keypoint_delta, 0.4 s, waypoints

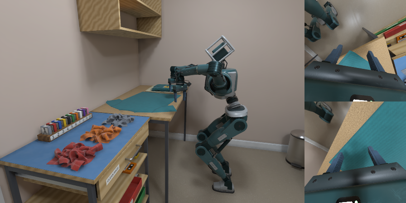R 210 406 1860, 0 100 0, -86 0 -51, 73. L 209 388 1411, 1 100 0, -86 1 -51, 74. Base. Camera 1303, -1 27 96, 100 2 0

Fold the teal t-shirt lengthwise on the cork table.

R515515539504500474498502526 L483520525496499528501500475 B500500500
